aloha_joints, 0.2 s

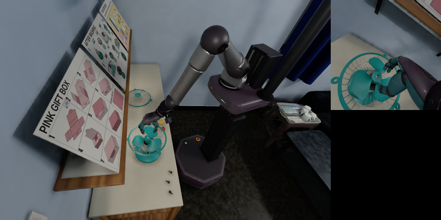R joints -16 55 -15 110 1 -22 31, 568 29 203, 7 12 -99, 95 -30 3, 47, tips 15 16 124, 24 78 125, 6 78 125, -10 40 66, -22 39 60. Torso joints 896. Base. Camera 730 540 957, -30 -62 -73, -93 37 8
[-0.283, 0.959, -0.256, 1.923, 0.017, -0.388, 0.535, 0.49, 0.015, 0.016, 0.124, 0.024, 0.078, 0.125, 0.006, 0.078, 0.125, -0.010, 0.040, 0.066, -0.022, 0.039, 0.060, 0.896, 0.000, 0.000, 0.000]

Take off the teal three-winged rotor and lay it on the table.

[-0.294, 0.991, -0.252, 1.883, 0.035, -0.384, 0.539, 0.49, 0.015, 0.015, 0.124, 0.024, 0.078, 0.125, 0.006, 0.078, 0.125, -0.010, 0.040, 0.066, -0.021, 0.039, 0.060, 0.896, 0.000, 0.000, 0.000]
